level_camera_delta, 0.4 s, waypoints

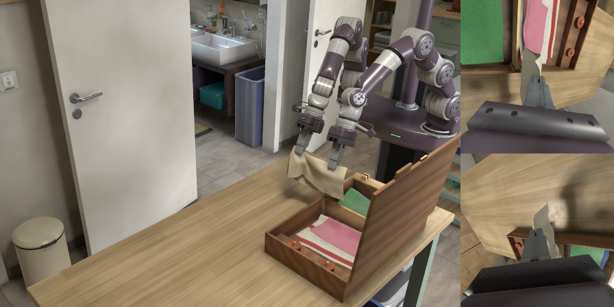R 239 738 1394, -32 90 -30, 65 44 62, 2. L 333 739 1291, -26 90 -35, -69 -43 -59, 2. Base. Camera 953, 0 47 88, 100 0 0

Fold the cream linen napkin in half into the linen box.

R499500480499500502501 L499500480498499501502 B500500500
